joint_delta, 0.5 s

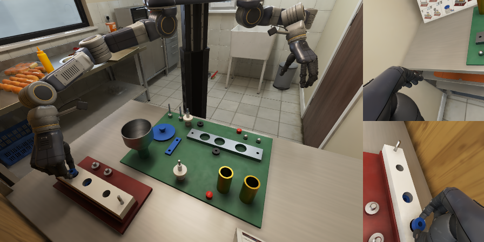R joints 74 79 -89 44 104 -53 -42, 519 -615 907, -2 -3 -100, 100 5 -2, 10, tips 15 29 124, 16 62 126, 7 44 63, -10 43 56, -22 41 51. L joints 79 83 -84 131 59 -76 52, 403 248 1012, 0 0 -100, -100 0 0, 96, tips 15 12 123, 21 -106 124, 4 -106 125, -13 -107 122, -28 -104 102. Torso joints 591. Base. Camera 898 -341 1321, -76 17 -63, 26 96 -6

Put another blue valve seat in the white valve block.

R500495500499498504498490t501509498i501491498m500500500r500500500l501500500 B500500500
